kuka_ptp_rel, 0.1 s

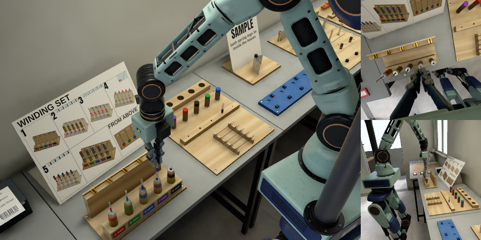R joints -29 30 24 111 -19 43 54, 334 340 194, 1 -1 -100, 18 -98 1, 6. Torso joints 428. Base. Camera -303 677 1049, 60 -39 -70, -54 -84 1

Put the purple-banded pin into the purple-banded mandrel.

PTP_REL {A1 0.00, A2 0.08, A3 0.00, A4 -0.09, A5 -0.02, A6 0.04, A7 -0.01}
GRIP(0.0)
